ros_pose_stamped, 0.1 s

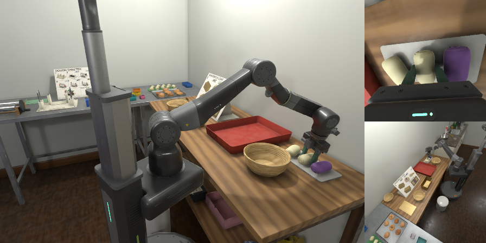R 623 -391 33, 8 16 -98, -45 -88 -18, 45. Base. Camera -434 -629 615, 63 67 -39, 72 -69 -1
pose: {position: {x: 0.6226, y: -0.3906, z: 0.0334}, orientation: {x: -0.969, y: 0.232, z: -0.020, w: 0.086}}
gripper: {position: 0.0453}
base: {forward: 0.0000, left: 0.0000, turn_left: 0.000}

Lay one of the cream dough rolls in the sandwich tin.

pose: {position: {x: 0.6226, y: -0.3905, z: 0.0334}, orientation: {x: -0.969, y: 0.232, z: -0.020, w: 0.086}}
gripper: {position: 0.0440}
